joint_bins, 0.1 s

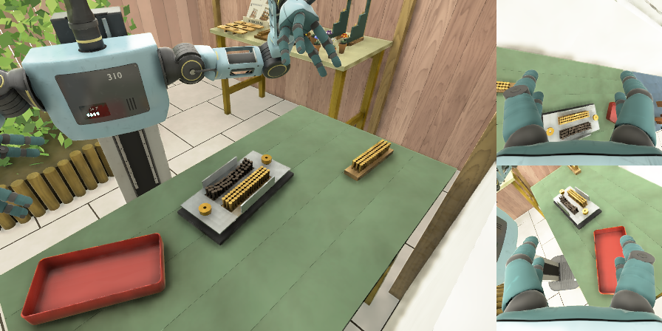R joints 58 54 -29 108 120 -89 69, 420 -130 259, -6 80 -60, 96 -11 -25, 112, tips 19 -66 131, 19 66 131, -19 66 131, -19 -66 131. L joints -4 79 60 117 88 -94 138, 421 435 372, 80 -5 -60, 27 -86 43, 112, tips 19 66 131, 19 -66 131, -19 -66 131, -19 66 131. Torso joints 643. Base. Camera 916 107 582, -72 26 -64, 36 93 -3

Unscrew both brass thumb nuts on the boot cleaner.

129 127 126 129 126 128 130 242 128 134 128 128 122 128 128 122 128 128 134 128 128 127 128 129 128 126 120 243 128 122 128 128 134 128 128 134 128 128 121 128 128 128 128 128
